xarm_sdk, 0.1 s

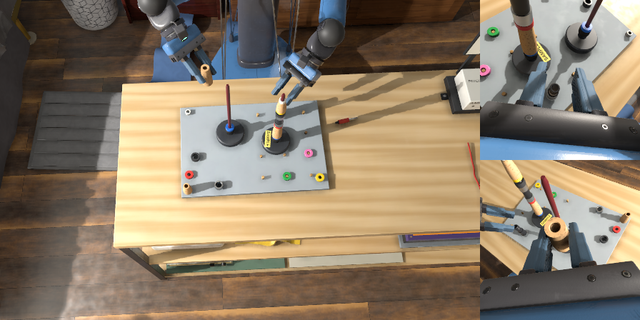R 480 -193 275, 59 51 -62, 65 -76 -2, 27. L 473 19 129, 49 -59 -64, -77 -63 0, 37. Base. Camera 1129 -135 1290, -37 2 -93, 5 100 0
right.set_servo_cartesian([480.1, -193.1, 275.1, -178.5, -51.6, 39.1])
right.set_gripper_position(241)
left.set_servo_cartesian([473.2, 18.7, 129.5, -179.8, -50.2, -50.8])
left.set_gripper_position(339)
base.move(0.0, 0.0, 0.0)

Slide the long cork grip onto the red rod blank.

right.set_servo_cartesian([480.5, -178.8, 323.1, -179.1, -50.6, 41.0])
right.set_gripper_position(8)
left.set_servo_cartesian([470.8, 23.0, 128.8, -179.9, -50.2, -50.4])
